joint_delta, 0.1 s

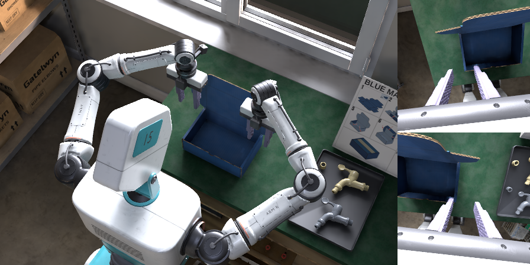R joints 103 32 -87 87 101 -101 59, 493 -155 967, -1 0 -100, -4 -100 0, 50. L joints 104 25 -85 81 101 -103 57, 502 118 984, -1 0 -100, -1 -100 0, 50. Torso joints 276. Base. Camera -399 -509 2549, 44 29 -85, 50 -86 -3

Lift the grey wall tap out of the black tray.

R478579498561483511498500 B500500500
